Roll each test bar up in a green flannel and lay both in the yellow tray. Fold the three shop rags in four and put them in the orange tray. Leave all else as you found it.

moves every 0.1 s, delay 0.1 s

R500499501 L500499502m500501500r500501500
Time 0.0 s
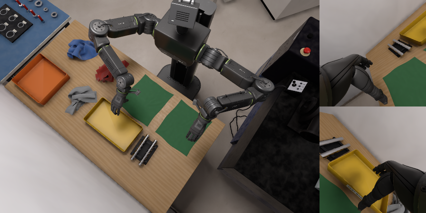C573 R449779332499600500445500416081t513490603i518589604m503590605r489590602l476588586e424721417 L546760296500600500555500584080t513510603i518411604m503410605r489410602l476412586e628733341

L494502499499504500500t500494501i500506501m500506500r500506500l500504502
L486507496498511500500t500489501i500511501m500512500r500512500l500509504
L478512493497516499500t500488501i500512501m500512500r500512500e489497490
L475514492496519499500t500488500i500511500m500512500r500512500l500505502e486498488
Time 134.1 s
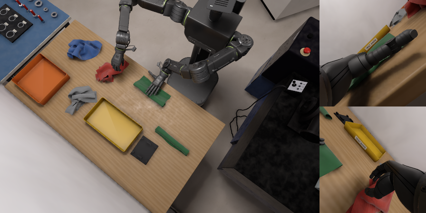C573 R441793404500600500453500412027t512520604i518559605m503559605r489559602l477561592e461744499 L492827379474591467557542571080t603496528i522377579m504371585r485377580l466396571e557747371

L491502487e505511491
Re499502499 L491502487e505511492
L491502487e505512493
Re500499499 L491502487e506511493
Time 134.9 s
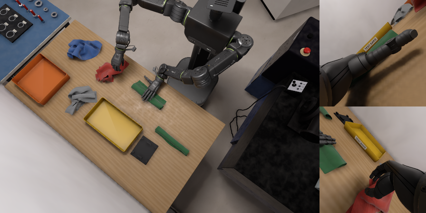C573 R441793404500600500453500412027t512520604i518559605m503559605r489559602l477561592e461743499 L485828370475591467557542571080t603496528i522378580m504371585r485378582l466395570e561754366

L491502487e503512497
L491502487e504512497
L491502487e505511497
L491502486e504512498
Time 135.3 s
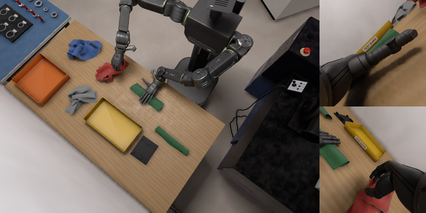C573 R441793404500600500453500412027t512520604i518559605m503559605r489559602l477561592e461744499 L482828366475591467557541571080t603496528i522378580m504371585r485378582l466396570e562757366

L491502486e503512499
L491502487e504512499
L491501487e503512500
L491500487e502511501
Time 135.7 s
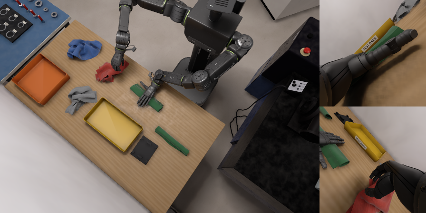C573 R441793404500600500453500412027t512520604i518559605m503559605r489559602l477561592e461744499 L478829361475591467557541571080t603496528i522379581m504371585r485378582l466396571e563762365

L492501487e501511502
L494502491
hold
L500503498
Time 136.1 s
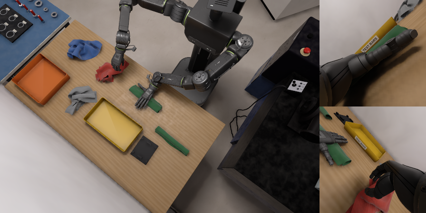C573 R441793404500600500453500412027t512520604i518559605m503559605r489559602l477561592e461744499 L475829358475591467557541571080t603496528i522379581m504371585r485378582l466396571e563764365

hold
hold
hold
hold
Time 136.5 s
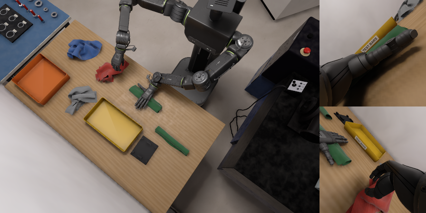C573 R441793404500600500453500412027t512520604i518559605m503559605r489559602l477561592e461744499 L475829357475591467557541571080t603496528i522379581m504371585r485378582l466396571e563764365

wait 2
L501502499
L501496500e503503498
L501489500e505504495
L501482500e507504493
L503479502e508503492
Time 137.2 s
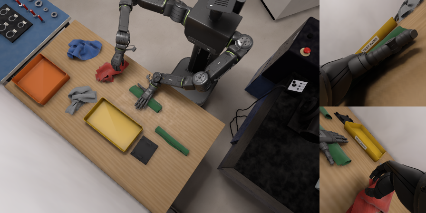C573 R440793403500600500453500412027t512520604i518559605m503559605r489559602l477561592e461744499 L475827357475591468557541571080t603496528i522379581m504371585r485378582l466396571e565765364

L509483509e510506492
L515489517e512511492
L520493522e512514493
L521494525e507506495
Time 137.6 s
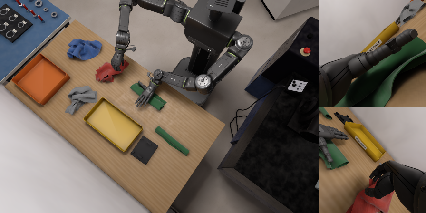C573 R441793404500600500453500412027t512520604i518559605m503559605r489559602l477561592e461744499 L478822361475591467557541571080t603496528i522379581m504371585r485378582l466396571e569767361

L521495527500501500500e494475499
L520496525500500500500e484456505
L515501516e486463506
L509507506e491487506
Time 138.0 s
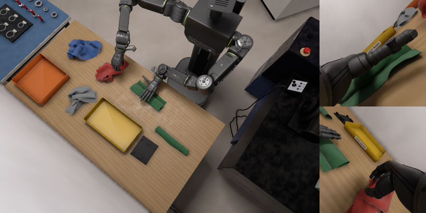C573 R441793404500600500453500412027t512520604i518559605m503559605r489559602l477561592e461744499 L484820369473591468557542571080t603496528i522379581m504371585r485378582l466396571e567761360

L504511501e498504503
L502512500e499512503
L502512500e501515502
L501511500e503517501
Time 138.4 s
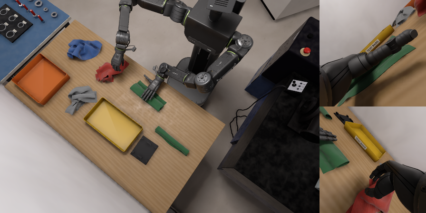C573 R441793403500600500453500412027t512520604i518559605m503559605r489559602l477561592e461744499 L486823370474591467557541571080t603496528i522379581m504371585r485378582l466396571e566759362

L498508496e504515500
L494505491e502512501
L492503488e502510501
L491501487e502510501
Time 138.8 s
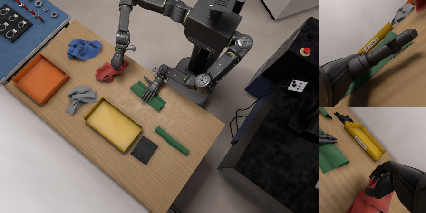C573 R441793404500600500453500412027t512520604i518559605m503559605r489559602l477561592e461744499 L485827369475591468557541571080t603496528i522379581m504371585r485378582l466396571e567764362

L491501487e502510501
L491501487e501510502
L490501487e502509502
L490501487e501510503
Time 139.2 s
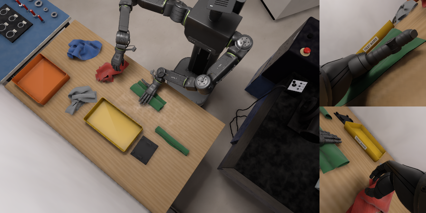C573 R441793404500600500453500412027t512520604i518559605m503559605r489559602l477561592e461744499 L481828364475591468557541571080t603496528i522379581m504371585r485378582l466396571e568768362

L490501487e500510504
L491500487e500509504
L491500487e499509505
L491501487e499509505
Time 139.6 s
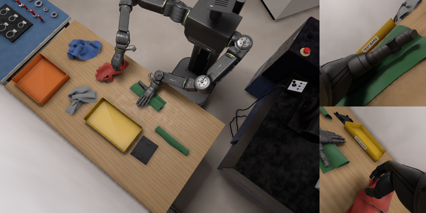C573 R441793404500600500453500412027t512520604i518559605m503559605r489559602l477561592e461744499 L477828360475591468557541571080t603496528i522379581m504371585r485378582l466396571e568770363

L490501486e499508506
L491501487e498509507
L491501486e497508508
L491502486e496508509
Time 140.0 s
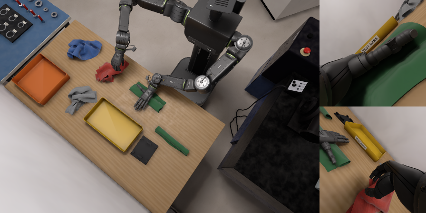C573 R441793404500600500453500412027t512520604i518559605m503559605r489559602l477561592e461744499 L473829355475591468557541571080t603496528i522379581m504371585r485378582l466396571e567773365

L490502486e495508510
L490503486e494508511
L490503486e493508512
L491503487e493507512
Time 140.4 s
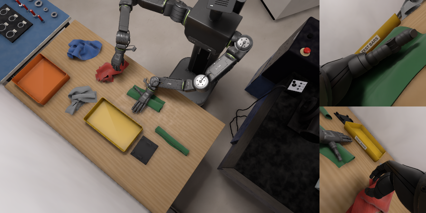C573 R441793404500600500453500412027t512520604i518559605m503559605r489559602l477561592e461744499 L470829350475591468557541571080t603496527i522379581m504371585r485378582l466396571e566776367

L494501491
hold
hold
hold
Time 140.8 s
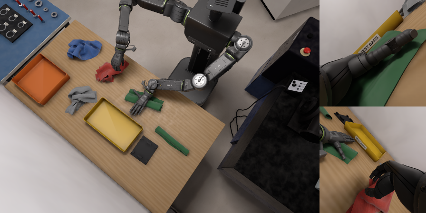C573 R441793404500600500453500412027t512520604i518559605m503559605r489559602l477561592e461744499 L467830347475591468557541571080t603496528i522379581m504371585r485378582l466396571e564777370

L501492500
L501484500e503500497
L501477500
L503475502
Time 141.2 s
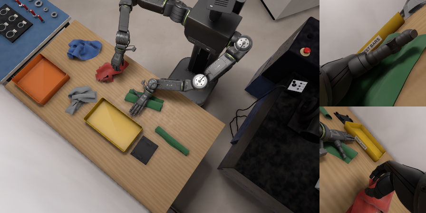C573 R440793403500600500453500412027t512520604i518559605m503559605r489559602l477561592e461744499 L467826347475591468557541571080t603496528i522379581m504371585r485378582l466396571e565777369

L510479511
L517484521
L522488526
L525489529
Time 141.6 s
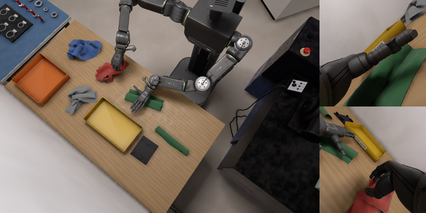C573 R441793404500600500453500412027t512520604i518559605m503559605r489559602l477561592e461744499 L471820352474591467557542571080t603496528i522379581m504371585r485378582l466396571e569776364

L525490530
L524491529e508500492
L517494520
L510497511
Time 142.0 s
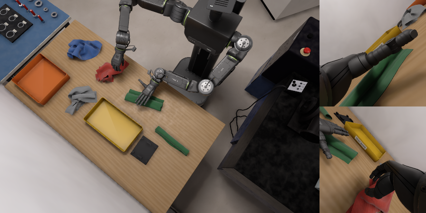C573 R441793404500600500453500412027t512520604i518559605m503559605r489559602l477561592e461744499 L478817361474591467556542571080t603496528i522379581m504371585r485378582l466396571e572777361

hold
L502499501
hold
hold
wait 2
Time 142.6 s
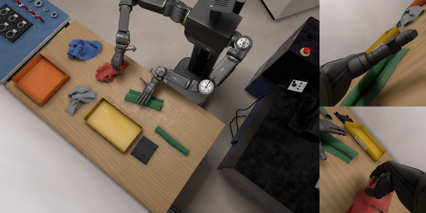C573 R441793404500600500453500412027t512520604i518559605m503559605r489559602l477561592e461744499 L480816362475591468557541571080t603496528i522379581m504371585r485378582l466396571e573776361

L502499500
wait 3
R507500493500499500500t500493500i500506500m500506500r500507500l500507500 L517498493e508483486
R512501486500498500500t500488500i500512500m500512500r500511500l500512500 L532498485e517469474
R517502480500497500500t500483500i500516500m500516500r500513500l501513500 L544498479e526465468
R518503479500496500500t500484500i500515500m500515500r500515500l501511498 L547498477e531471470
